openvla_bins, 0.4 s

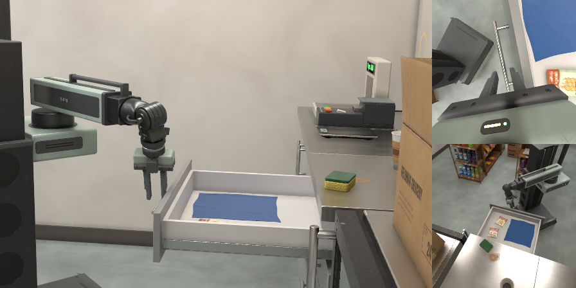R -174 148 1810, 0 88 48, 100 4 -8, 32. Camera 593, 3 -98 -21

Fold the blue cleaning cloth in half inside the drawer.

129 97 121 128 128 128 75
